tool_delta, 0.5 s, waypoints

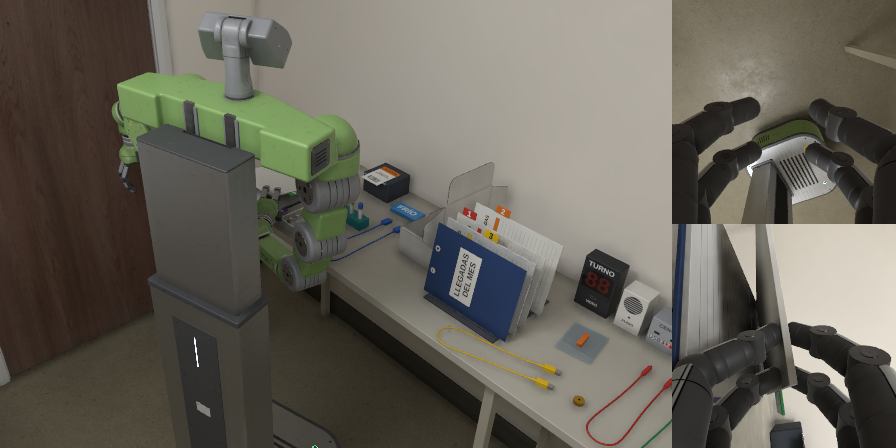R -180 1132 1889, 10 -4 99, 11 -99 -5, 0, tips 18 -7 146, 18 7 146, -18 7 146, -18 -8 145. L -598 1092 1860, 0 100 0, 86 0 51, 33, tips 18 25 147, 18 -25 147, -18 -25 147, -18 25 147. Base. Camera 1198, 1 55 83, 100 -2 0

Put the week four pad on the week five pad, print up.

R500490499513501499500t499521489i500461468m500460467r501531482 L500500500500500500501t500500500i500500500m500500500r500500500 B500500500
